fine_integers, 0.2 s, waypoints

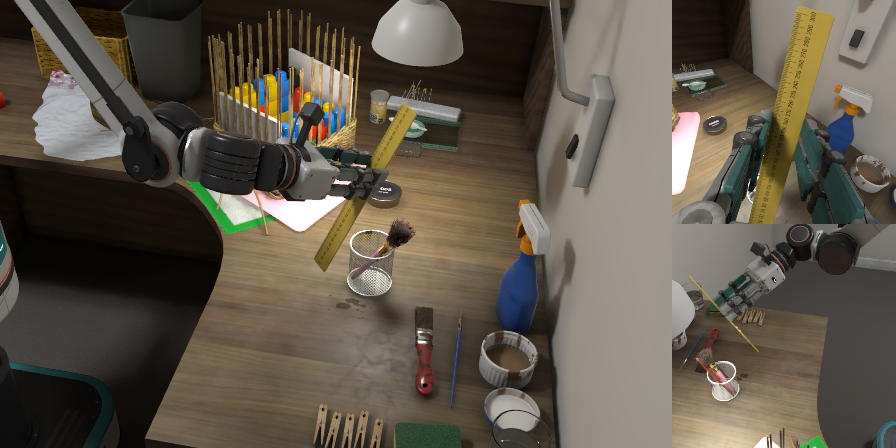R 808 43 1039, 62 67 -40, 68 -72 -13, 33. Camera 905 -893 1661, -11 78 -61, 98 17 4
80774,4328,103890,-21487,-7532,-13116,3349

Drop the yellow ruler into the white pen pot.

81073,6172,104807,-19804,-8171,-14192,2991
